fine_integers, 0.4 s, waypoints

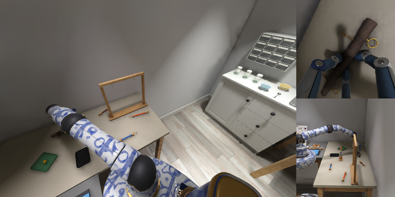R 758 -16 21, 23 -8 -97, -91 34 -24, 35, tips 0 -17 150, 25 16 146, -25 16 146. Base. Camera -17 80 766, 38 -63 -68, -86 -52 0
75751,-1622,2075,-17036,24491,-2953,3459,0,-1708,14957,2463,1570,14641,-2489,1601,14645,0,0,0

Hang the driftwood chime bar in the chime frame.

73551,-1952,7015,-16061,25170,-2183,1959,0,-577,14478,2474,1403,14629,-2491,1383,14652,13,9,-1
